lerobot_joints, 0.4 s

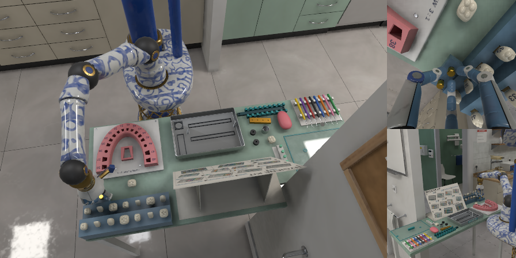R joints -130 -63 -124 60 -49 78 -6, 599 -267 59, 0 0 -100, 100 5 0, 24, tips 0 -20 147, 17 10 147, -17 10 147. Torso joints 540. Base. Camera 934 15 1030, -48 11 -87, 21 98 0
{"j1.pos": -129.7, "j2.pos": -63.1, "j3.pos": -124.5, "j4.pos": 59.9, "j5.pos": -49.0, "j6.pos": 78.1, "j7.pos": -6.4, "grip.pos": 17, "thumb_x.pos": 0.0, "thumb_y.pos": -20.2, "thumb_z.pos": 146.6, "index_x.pos": 17.4, "index_y.pos": 9.8, "index_z.pos": 146.7, "middle_x.pos": -17.5, "middle_y.pos": 10.0, "middle_z.pos": 146.5, "t1.pos": 540.2, "forward.pos": 0.0, "left.pos": 0.0, "turn_left.pos": 0.0}

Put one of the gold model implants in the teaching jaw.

{"j1.pos": -129.5, "j2.pos": -63.8, "j3.pos": -124.8, "j4.pos": 60.8, "j5.pos": -49.5, "j6.pos": 76.8, "j7.pos": -6.0, "grip.pos": 17, "thumb_x.pos": 0.0, "thumb_y.pos": -21.1, "thumb_z.pos": 146.6, "index_x.pos": 17.6, "index_y.pos": 10.5, "index_z.pos": 146.7, "middle_x.pos": -17.6, "middle_y.pos": 10.7, "middle_z.pos": 146.4, "t1.pos": 540.2, "forward.pos": -0.2, "left.pos": -0.3, "turn_left.pos": 0.0}
